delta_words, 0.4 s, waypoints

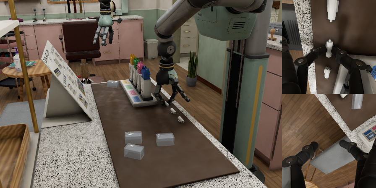R -191 250 1435, 0 100 0, -35 -1 -94, 45, tips 0 -32 145, 23 99 132, 0 30 147, -23 103 129. L 98 444 1036, 0 100 1, -97 0 -26, 8, tips 0 14 145, 23 -92 138, 0 -12 147, -23 -92 137. Base. Camera 1231, -1 37 93, 100 3 0

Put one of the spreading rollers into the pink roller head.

R right 0 open 1t500500500i500505496m500500500r500500500 L left 4 up 57 away 3 tipaway 0 close 8t500495498i500496496m500507497r500500500 B500500500
